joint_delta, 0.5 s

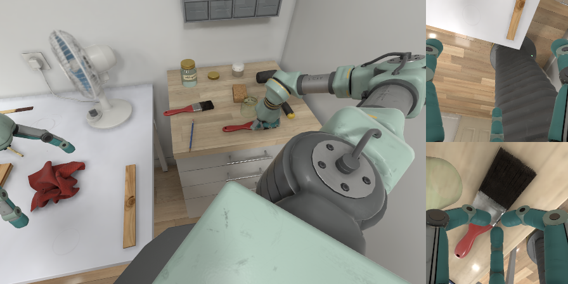R joints 101 107 -128 99 -128 59 32, 257 -674 30, 20 -20 -96, -69 67 -29, 15, tips 0 -17 132, 13 7 131, -13 7 131. L joints 104 8 -86 92 -116 117 -44, 451 -41 306, 0 0 -100, 0 -100 0, 142, tips 0 82 147, 71 -41 147, -71 -41 147. Torso joints 468. Camera 69 -68 630, 37 -54 -76, -82 -57 0

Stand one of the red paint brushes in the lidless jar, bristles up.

R500500499501500499501522t500471512i503501501m498501501
